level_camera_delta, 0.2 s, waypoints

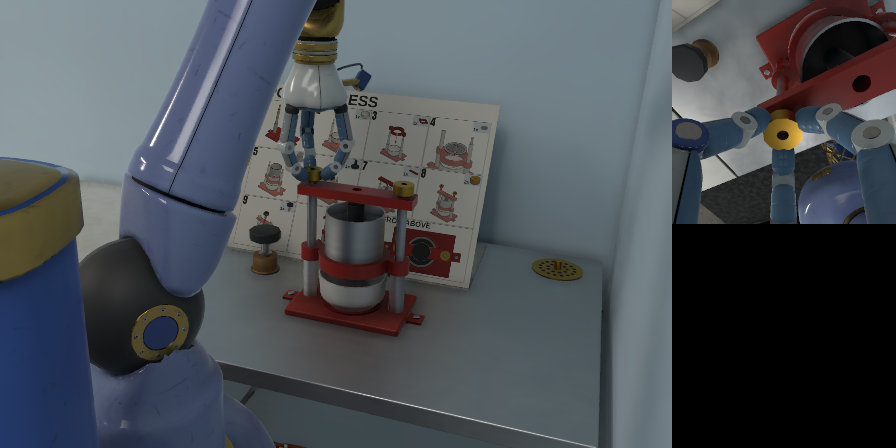R -23 302 972, 0 100 -1, 22 -1 -98, 22, tips 0 -20 146, 17 9 146, -16 9 146. Base. Camera 510, 1 37 93, 100 -3 0

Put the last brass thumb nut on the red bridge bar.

R499501499500522500485t500516492i481489489m518488489 B500500500
